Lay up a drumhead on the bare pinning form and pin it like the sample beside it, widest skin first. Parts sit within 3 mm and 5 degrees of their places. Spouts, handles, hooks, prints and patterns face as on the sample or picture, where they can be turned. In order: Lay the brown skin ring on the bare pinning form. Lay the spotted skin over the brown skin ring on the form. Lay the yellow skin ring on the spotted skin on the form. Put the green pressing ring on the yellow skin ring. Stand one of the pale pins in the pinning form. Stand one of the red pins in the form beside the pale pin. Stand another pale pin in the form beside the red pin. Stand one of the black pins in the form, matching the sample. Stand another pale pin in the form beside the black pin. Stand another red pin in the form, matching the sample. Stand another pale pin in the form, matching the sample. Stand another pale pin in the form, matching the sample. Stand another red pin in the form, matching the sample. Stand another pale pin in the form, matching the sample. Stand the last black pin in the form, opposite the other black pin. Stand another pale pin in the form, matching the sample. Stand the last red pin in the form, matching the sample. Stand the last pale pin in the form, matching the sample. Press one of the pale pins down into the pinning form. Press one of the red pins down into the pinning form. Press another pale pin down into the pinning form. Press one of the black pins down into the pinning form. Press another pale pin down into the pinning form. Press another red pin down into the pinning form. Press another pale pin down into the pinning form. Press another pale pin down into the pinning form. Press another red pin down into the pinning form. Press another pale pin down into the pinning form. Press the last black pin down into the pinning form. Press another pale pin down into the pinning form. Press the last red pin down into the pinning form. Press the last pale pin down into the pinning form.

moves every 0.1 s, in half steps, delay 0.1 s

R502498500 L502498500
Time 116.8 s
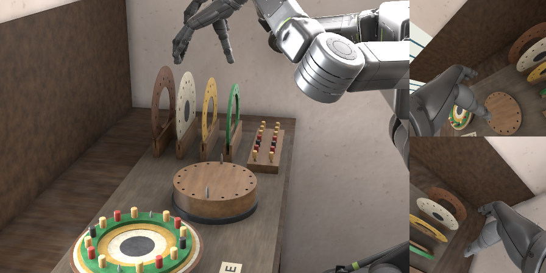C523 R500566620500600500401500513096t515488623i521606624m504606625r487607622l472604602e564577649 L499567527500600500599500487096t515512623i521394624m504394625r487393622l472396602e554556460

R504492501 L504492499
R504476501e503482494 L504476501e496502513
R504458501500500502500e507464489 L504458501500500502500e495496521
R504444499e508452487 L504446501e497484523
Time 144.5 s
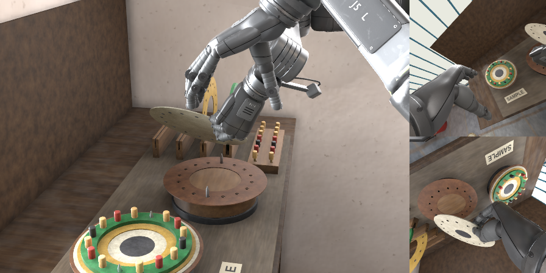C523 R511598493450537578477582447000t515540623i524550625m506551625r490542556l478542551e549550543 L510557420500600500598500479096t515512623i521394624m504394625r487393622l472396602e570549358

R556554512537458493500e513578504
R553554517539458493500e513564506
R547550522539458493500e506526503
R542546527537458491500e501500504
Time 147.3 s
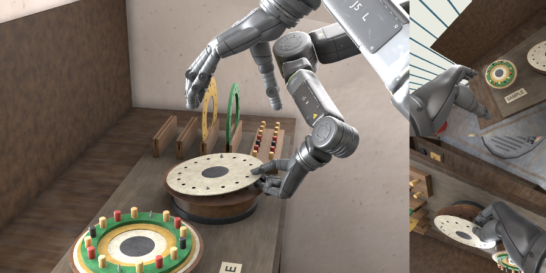C523 R528630501416523549521597491000t515540623i524550625m506550625r490542556l478542551e555571549 L510557420500600500598500479096t515512623i521394624m504394625r487393622l472396602e570549358

R500500502485502480500
R500500502490500483500
R500500502492500489500
hold
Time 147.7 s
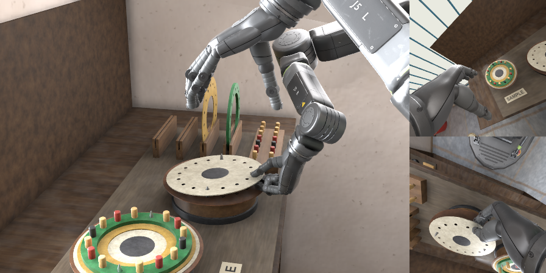C523 R528631501420538547533593482000t515540623i524551625m506551625r490542556l478542551e555571553 L510557420500600500598500479096t515512623i521394624m504394625r487393622l472396602e570549358

R502500502
hold
hold
Rt499494499i500499500m500499500l501500500
Rt499485500i500499500m500499500
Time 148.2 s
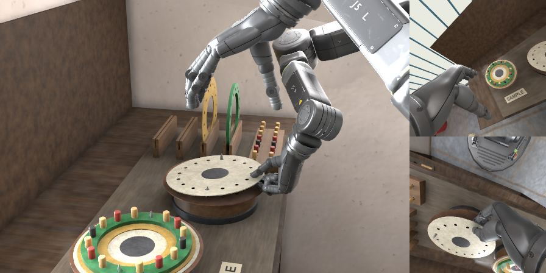C523 R528631500421539547535592481000t515539623i524551625m506551625r490542556l478542551e555571554 L510557420500600500598500479096t515512623i521394624m504394625r487393622l472396602e570549358

Rt500485500i500499500m500499500
Rt500482500m500501500
R500498502500500498500t499491500i500501500m500501500
Rt499499500
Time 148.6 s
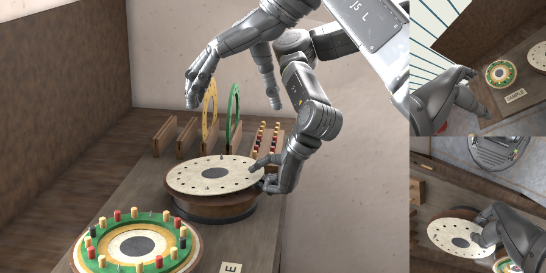C523 R528631500421540547535592481014t515520623i524550625m506550625r490542556l479542551e555571554 L510557420500600500598500479096t515512623i521394624m504394625r487393622l472396602e570549358

Rt499505501
hold
Rt500504500
Rt500502500
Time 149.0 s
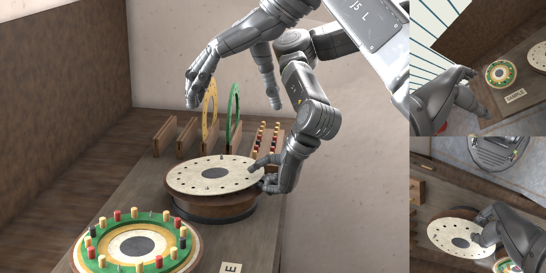C523 R528631501421540547536591481009t514526624i524551625m506550625r490542556l479542551e555571554 L510557420500600500598500479096t515512623i521394624m504394625r487393622l472396602e570549358

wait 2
R504498501
R508498499
R514500496
R517498494
